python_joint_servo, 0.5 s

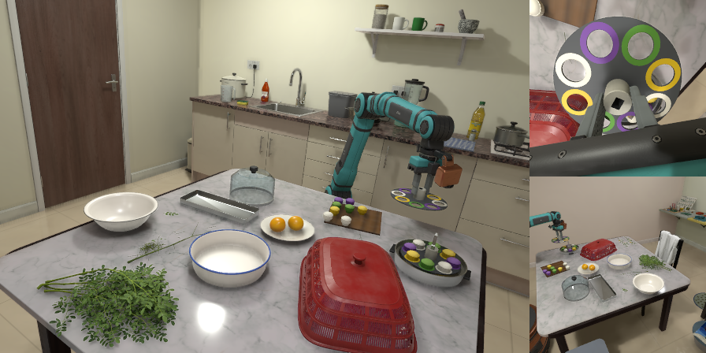R joints -42 15 78 0 87 -4, 621 496 235, 0 0 -100, -71 70 0, 35. Base. Camera 1876 662 654, -79 -51 -34, -57 82 9
arm.servo_j([-0.726, 0.256, 1.363, 0.000, 1.515, -0.066])
arm.gripper.move(0.035)
base.move(0.000, 0.000, 0.000)

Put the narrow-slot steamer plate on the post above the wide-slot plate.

arm.servo_j([-0.743, 0.469, 1.106, 0.000, 1.561, 0.039])
arm.gripper.move(0.029)
